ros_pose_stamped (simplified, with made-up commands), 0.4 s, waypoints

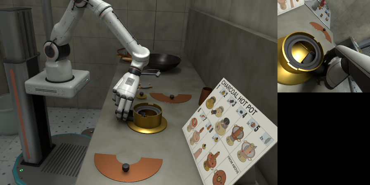R 523 -244 34, -20 4 -98, -12 -99 -2, 60, tips 21 26 176, 34 108 178, 9 108 178, -14 61 80, -31 59 72. Base. Camera 722 -1215 593, -13 90 -41, 99 16 4
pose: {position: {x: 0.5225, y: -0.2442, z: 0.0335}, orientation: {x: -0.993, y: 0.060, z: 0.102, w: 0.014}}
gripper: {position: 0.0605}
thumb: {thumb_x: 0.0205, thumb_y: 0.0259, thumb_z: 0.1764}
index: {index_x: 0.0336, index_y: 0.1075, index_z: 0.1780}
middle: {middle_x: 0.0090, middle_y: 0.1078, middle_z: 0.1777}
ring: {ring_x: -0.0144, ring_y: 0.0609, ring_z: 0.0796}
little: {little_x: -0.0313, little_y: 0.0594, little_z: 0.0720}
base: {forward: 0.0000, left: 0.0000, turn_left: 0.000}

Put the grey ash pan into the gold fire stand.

pose: {position: {x: 0.5386, y: -0.2452, z: 0.0321}, orientation: {x: -0.993, y: 0.062, z: 0.101, w: 0.015}}
gripper: {position: 0.0480}
thumb: {thumb_x: 0.0205, thumb_y: 0.0248, thumb_z: 0.1765}
index: {index_x: 0.0336, index_y: 0.1086, index_z: 0.1780}
middle: {middle_x: 0.0090, middle_y: 0.1089, middle_z: 0.1777}
ring: {ring_x: -0.0149, ring_y: 0.0606, ring_z: 0.0791}
little: {little_x: -0.0307, little_y: 0.0593, little_z: 0.0720}
